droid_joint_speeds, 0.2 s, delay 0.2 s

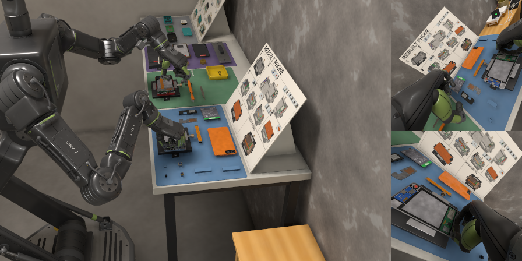R joints 37 25 -57 119 12 -98 63, 438 -72 24, 1 0 -100, 100 -5 1, 0, tips 17 39 106, 19 50 107, 7 44 72, -10 40 63, -21 39 58. L joints 43 40 -30 119 53 -91 18, 473 171 144, 0 0 -100, -87 49 0, 25, tips 16 -19 106, 17 -75 108, 7 -44 75, -10 -40 66, -21 -39 59. Torso joints 391. Base. Camera 372 -1207 868, 10 82 -56, 99 -13 -1

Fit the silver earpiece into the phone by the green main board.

[-0.01, 0.03, 0.02, 0.02, 0.01, 0.01, -0.01, 1.00, 0.004, 0.009, -0.002, 0.000, -0.001, -0.005, 0.000, 0.000, -0.007, -0.005, 0.005, 0.001, -0.002, 0.005, -0.003, 0.00, 0.00, 0.00, 0.00, 0.00, 0.00, 0.00, 0.74, 0.000, 0.000, 0.000, 0.000, 0.000, 0.000, 0.000, 0.000, 0.000, 0.000, 0.000, 0.000, 0.000, 0.000, 0.000, 0.000, 0.000, 0.000, 0.00]
